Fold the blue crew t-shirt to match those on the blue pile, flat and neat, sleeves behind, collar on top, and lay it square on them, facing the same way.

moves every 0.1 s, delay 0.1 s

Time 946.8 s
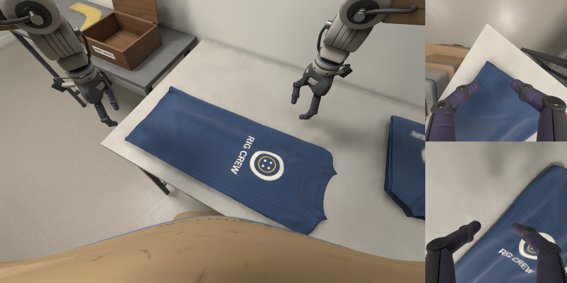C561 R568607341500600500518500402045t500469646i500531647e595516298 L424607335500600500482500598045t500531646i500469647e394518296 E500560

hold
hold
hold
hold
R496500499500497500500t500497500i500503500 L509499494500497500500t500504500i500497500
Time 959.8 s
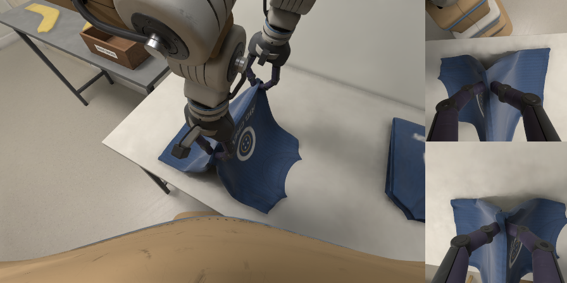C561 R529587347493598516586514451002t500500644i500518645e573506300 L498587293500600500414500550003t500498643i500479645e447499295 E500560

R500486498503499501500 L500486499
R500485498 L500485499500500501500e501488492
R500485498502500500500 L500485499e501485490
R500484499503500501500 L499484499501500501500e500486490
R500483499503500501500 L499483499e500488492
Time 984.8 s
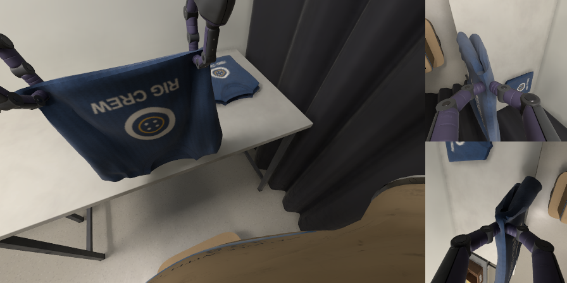C553 R492537330474588540534547419001t500500644i500518645e564475300 L435537306502586550466453582002t500497642i500479645e400474225 E477553

hold
hold
hold
L501498498 E502500
E519500
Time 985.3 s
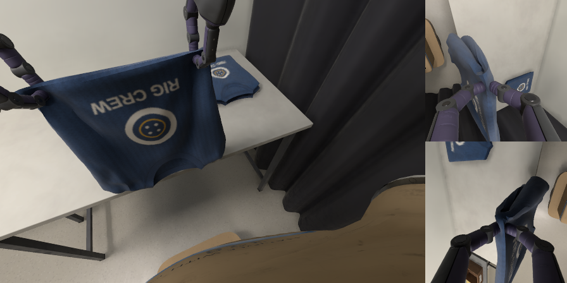C553 R492537330474588540534547419001t500500644i500518645e564475299 L435537306502586550466453582002t500497642i500479645e401474225 E477553

E546500
E573500
E584500
E572500
hold
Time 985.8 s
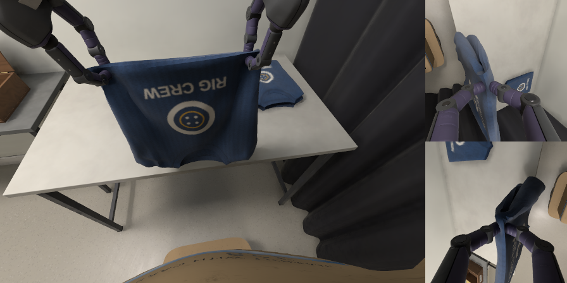C553 R516537329484588545513547413001t500500644i500518645e579475282 L455537319514586548487453587002t500497642i500479645e402474249 E491553

hold
hold
hold
hold
hold
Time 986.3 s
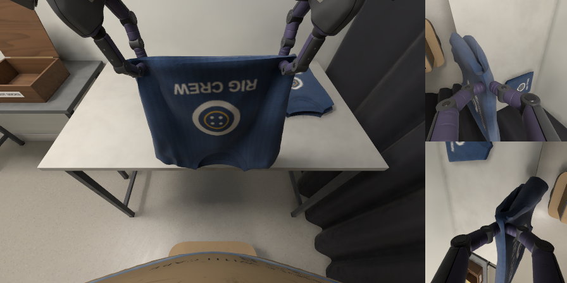C553 R531537325491588547500547412001t500500644i500518645e586475269 L469537325521586546500453588002t500497642i500479645e406474264 E500553

hold
hold
hold
hold
hold
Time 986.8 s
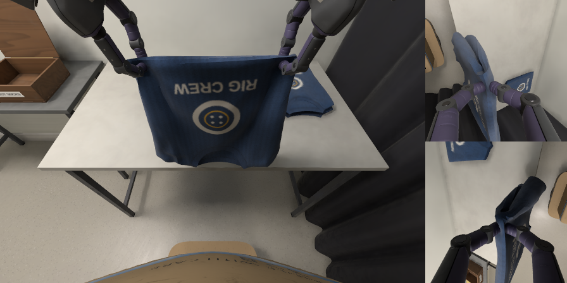C553 R531537325491588547500547412001t500500644i500518645e586475269 L469537325521586546500453588002t500497642i500479645e407474264 E500553

hold
R500504494 L500504495
R500509491 L500509491
R500511489 L500512489
R500512488 L500512489
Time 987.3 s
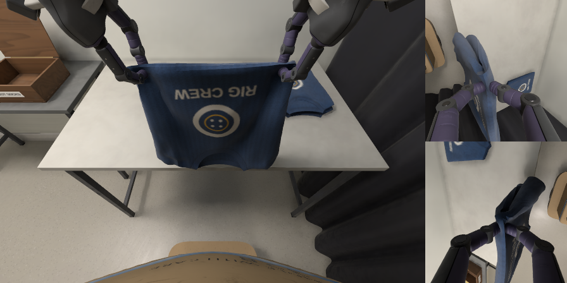C553 R531540323491588547500547412001t500500644i500518645e587476269 L469540324521586546500453588002t500497642i500479645e406475264 E500553

R500513488 L500512489
R500513488 L500513488
R500514487500501500500 L500515487
R500515487 L500516488500501500500
R500517491 L500516492
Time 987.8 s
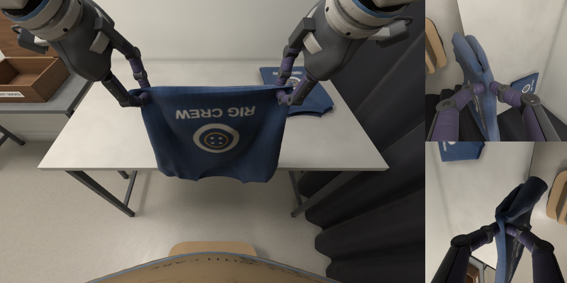C553 R531548317492588548499548412001t500500644i500518645e588477271 L469548318521586546500453588002t500497642i500479645e404476265 E500553

R500518496 L500517496
R500519499 L501519498
R500520499 L501520499e505504510
R501520499 L500521498
R501521498 L499521498
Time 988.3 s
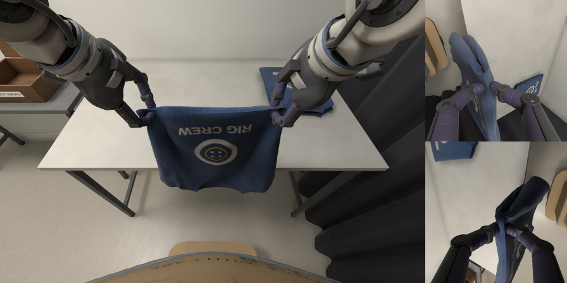C553 R531559316492588547499547412001t500500644i500518645e587480275 L469559316522586546501453588002t500497642i500479645e405479270 E500553

R500521498e495508510 L500521499
R500521500e495508510 L500521500
R500518506 L500518506
R501513513 L500513513
R501511517 L500511517
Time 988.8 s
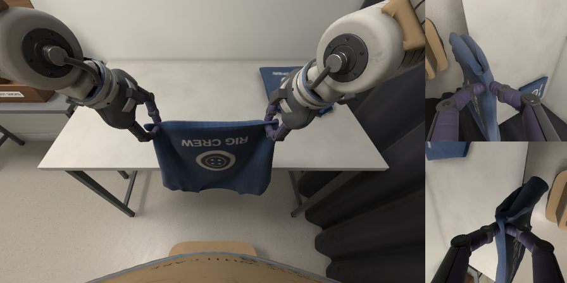C553 R531569317492588547499547412001t500500644i500518645e584484281 L469569318522586545501453588002t500497642i500479645e407483277 E500553

R501511518 L500511518
R500511518 L500511518
R500510518 L500510518
R500511519 L500511519
R500511518 L501511519e505510511
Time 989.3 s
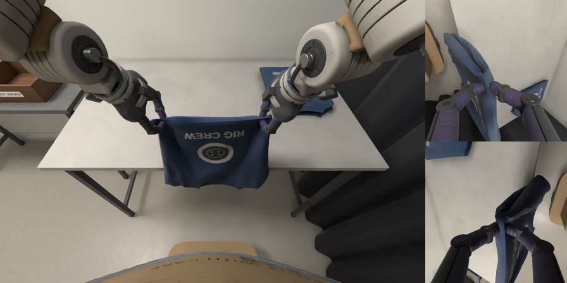C553 R531576327492588547499547412001t500500644i500518644e584491287 L469576327522587545501453588002t500497642i500479645e408489283 E500553

R501512518 L501512518501500500500e506510510
R501513517 L500513516502500500500
R500515516502500500500 L500515515
R500515516 L500515516502500500500
R500515516502500500500 L500515516502500500500
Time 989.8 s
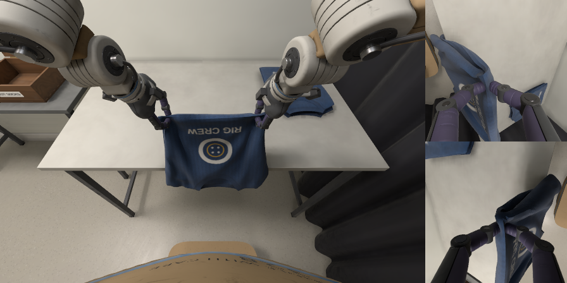C553 R531584338492587548499548412001t500500644i500518644e583498292 L469584338521586546501452588002t500497642i500479645e410495289 E500553

R500515516503500501500 L500515516503500500500
R501515515 L501515516
R501515515502500500500e496512507 L500514516502500500500
R500514516502500500500 L500514516502500499500e501520510
R500514515502500500500 L500514515502500499500e499523510
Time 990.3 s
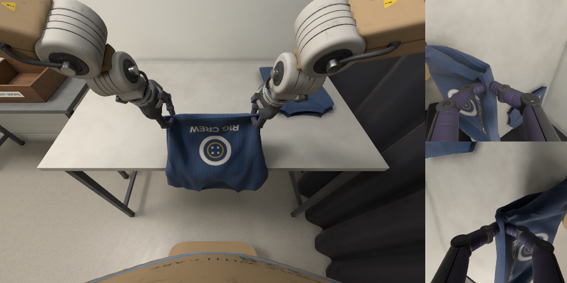C553 R531593346492586550499550414001t500500644i500518644e581505296 L469593347521585549501450587002t500497642i500479645e412503294 E500553

R500515515502500500500 L500515515502500500500e501523510
R500514515502500500500 L500515515e504520509
R500514515502499500500 L500514515502500500500e505516507
R501513514502499501500 L500513514503500500500
R501513514503500501500 L500513514
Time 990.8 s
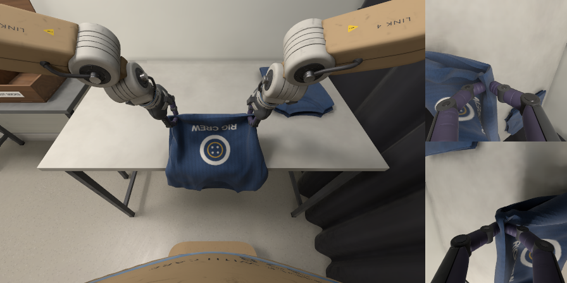C553 R531602356492585553500553415001t500500644i500518644e579512299 L469602357521583551501447585002t500497642i500479645e413513298 E500553

R501513514 L501513514502500499500
R500513514503500500500 L501513513503500499500
R500513513504500500500 L500513513504500500500e500524505
R500513512504500500500 L500513512504500500500e501524505
R500512512504500500500 L499513512504499500500
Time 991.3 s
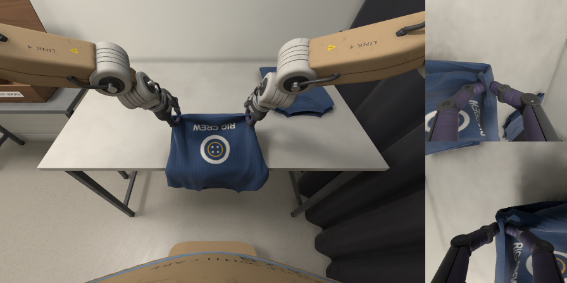C553 R531610364492582557499557418001t500500644i500518644e577520302 L470610364521581555501443582002t500497643i500479645e414522301 E500553

R500511511504500500500 L500511512504500500500
R500512511504500500500e499522503 L500512511504500500500
R501511511504500500500 L500511510504500500500
R501511510504500501500 L500510510504500500500e501520502
R500510509504500501500 L501510510504500499500e501521501
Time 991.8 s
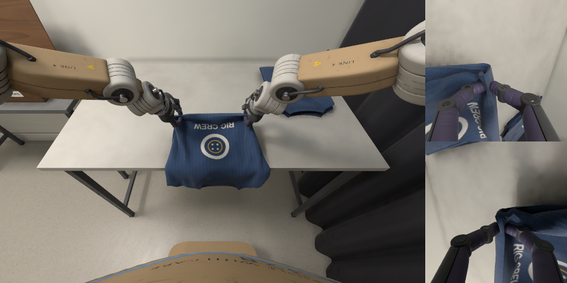C553 R531616370492579561499561421001t500500644i500518644e576528303 L469616371521578560501439579002t500497643i500479645e416529302 E500553

R500510509503500500500 L500510509
R500508509503500500500 L500509509503500500500
R500509508503500500500e497518500 L500509508503500500500
R500508508503500500500e499518500 L500508507503500500500
R501507507503500500500e497517500 L500507507503500500500
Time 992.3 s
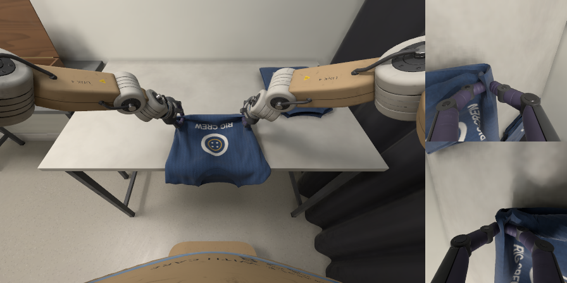C553 R531623376492575565499565424001t500500644i500518644e574536303 L470623377522574564501435576002t500497643i500479645e418538303 E500553

R501504503
hold
hold
hold
R500499499 L500499499
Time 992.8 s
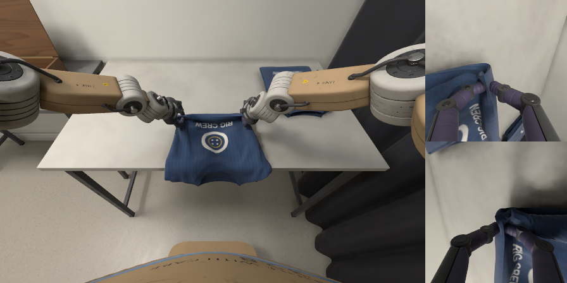C553 R531624378492574567500567426001t500500644i500518644e574539303 L470624378522573565501433574002t500497643i500479645e419540303 E500553

hold
hold
hold
hold
hold
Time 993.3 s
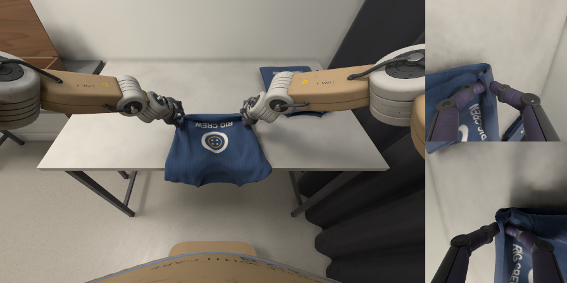C553 R531624378492574567499567426001t500500644i500518644e574539303 L470624379522573565501433574002t500497643i500479645e419540303 E500553

hold
hold
hold
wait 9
R500499501 L500499501
R500500504501500500500 L500500504501500500500
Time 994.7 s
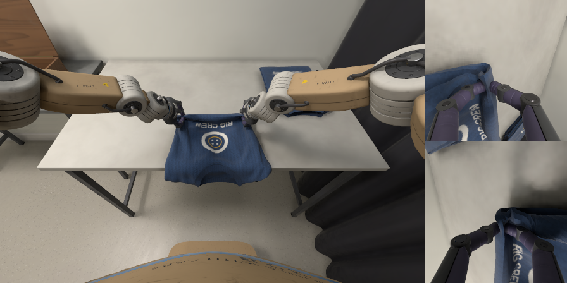C553 R531624378492574567499567426001t500500644i500518644e574539303 L470624379522573565501433574002t500497643i500479645e419540303 E500553

R500501506 L500501506
R500501506502500500500 L500502507502500500500
R501502507 L500502507
R501502508502500500500 L500501507502500500500
R500502508 L500501508502499500500e507512499
